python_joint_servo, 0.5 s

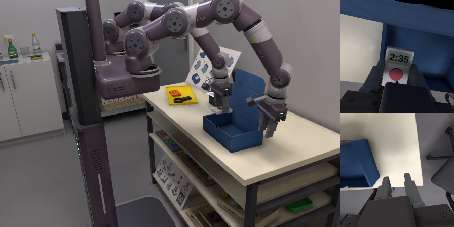R joints 43 64 -1 84 14 43 -51, 410 -472 141, 0 21 -98, -4 -98 -21, 30. L joints -44 58 23 59 -6 36 46, 431 -157 113, 7 1 -100, -4 -100 -1, 52. Torso joints 791. Base. Camera -281 -1216 635, 36 84 -39, 91 -41 -4
right.servo_j([0.758, 1.109, -0.018, 1.463, 0.236, 0.745, -0.899])
right.gripper.move(0.030)
left.servo_j([-0.776, 1.017, 0.410, 1.037, -0.098, 0.632, 0.809])
left.gripper.move(0.052)
torso.move(0.791)
base.move(0.000, 0.000, 0.000)

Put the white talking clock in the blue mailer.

right.servo_j([0.758, 1.109, -0.018, 1.464, 0.236, 0.746, -0.900])
left.servo_j([-0.798, 1.325, 0.342, 0.793, -0.183, 0.581, 0.902])
left.gripper.move(0.049)
